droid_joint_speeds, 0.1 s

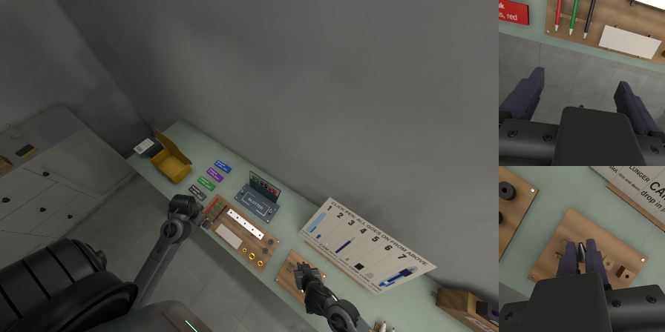R joints 35 51 -95 109 -11 -48 65, 334 -165 105, 38 16 -91, 62 -78 12, 13. L joints -32 -4 10 132 15 -99 -25, 234 314 211, 0 0 -100, 0 -100 0, 94. Torso joints 693. Base. Camera 216 37 970, 42 28 -86, 55 -84 0

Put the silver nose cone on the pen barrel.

[-0.69, 0.62, 0.12, 0.23, 1.73, 0.89, -1.16, 0.90, 0.02, 0.01, -0.01, 0.01, 0.00, -0.02, 0.02, 0.00, -0.006, 0.000, 0.000, 0.00]
